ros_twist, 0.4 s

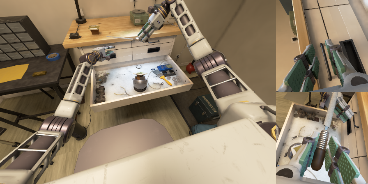R 732 -227 377, 8 68 -73, 99 -11 0, 24. L 870 -1 251, 79 -58 -20, -24 1 -97, 26. Camera 100 -22 640, 60 -17 -78, -27 -96 0

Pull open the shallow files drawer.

right_twist: {linear: {x: 0.001, y: 0.000, z: -0.001}, angular: {x: 0.00, y: 0.00, z: 0.00}}
right_gripper: {position: 0.000}
left_twist: {linear: {x: 0.086, y: -0.023, z: -0.022}, angular: {x: 0.00, y: 0.00, z: 0.00}}
left_gripper: {position: 0.026}
